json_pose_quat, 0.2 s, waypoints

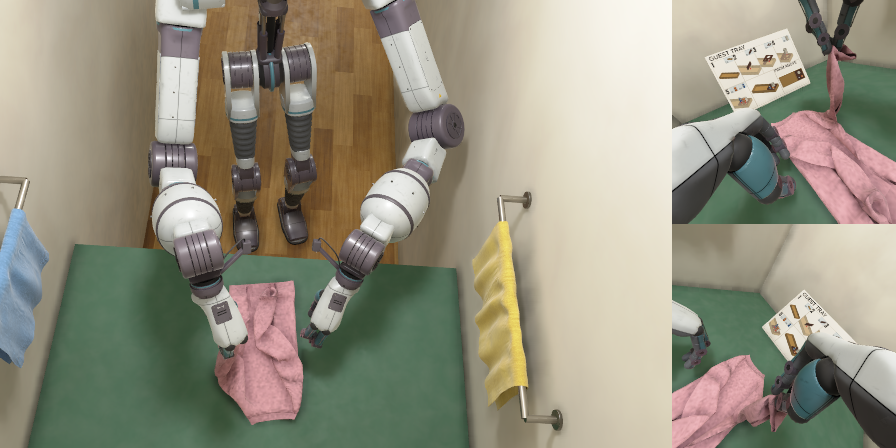R 773 -253 1034, 1 -5 -100, 98 19 0, 0, tips 21 43 152, 35 56 153, 6 57 153. L 730 -50 899, -11 -24 -97, -91 41 0, 30, tips 21 -33 153, 30 -83 155, 6 -83 155. Base. Camera 1182 -267 2385, -42 20 -88, 24 97 11
{"right": {"position": [0.773, -0.253, 1.034], "rotation": [0.022, 0.637, 0.770, -0.017], "gripper": 0.000, "thumb": [0.021, 0.043, 0.152], "index": [0.035, 0.056, 0.153], "middle": [0.006, 0.057, 0.153]}, "left": {"position": [0.730, -0.050, 0.899], "rotation": [0.110, 0.539, -0.832, 0.072], "gripper": 0.030, "thumb": [0.021, -0.033, 0.153], "index": [0.030, -0.083, 0.155], "middle": [0.006, -0.083, 0.155]}, "base": [0.000, 0.000, 0.000]}

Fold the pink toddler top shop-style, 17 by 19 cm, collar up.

{"right": {"position": [0.778, -0.207, 1.035], "rotation": [0.010, 0.657, 0.754, -0.006], "thumb": [0.024, 0.065, 0.145], "index": [0.028, 0.044, 0.147], "middle": [0.007, 0.052, 0.150]}, "left": {"position": [0.770, -0.025, 0.902], "rotation": [0.110, 0.536, -0.834, 0.073], "thumb": [0.021, -0.033, 0.154], "middle": [0.006, -0.084, 0.155]}}
